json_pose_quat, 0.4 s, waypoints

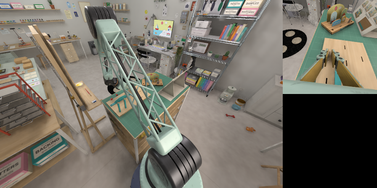R 764 -379 56, -1 -71 -70, -100 1 0, 14. Camera 40 152 770, 53 -52 -67, -70 -72 0
{"arm": {"position": [0.764, -0.379, 0.056], "rotation": [0.274, 0.650, -0.655, 0.271], "gripper": 0.014}}

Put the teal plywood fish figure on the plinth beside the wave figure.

{"arm": {"position": [0.764, -0.380, 0.053], "rotation": [0.272, 0.653, -0.653, 0.272], "gripper": 0.000}}
